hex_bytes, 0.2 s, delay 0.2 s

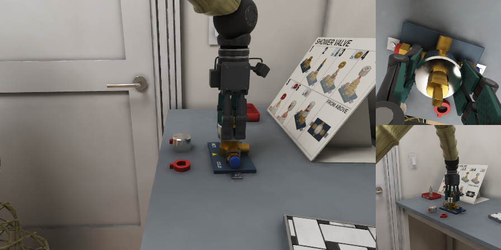R 95 199 551, 0 100 0, 2 0 -100, 55. Base. Camera 278, 0 33 94, 100 1 0

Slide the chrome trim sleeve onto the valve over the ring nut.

8008008008008008005CF800800800
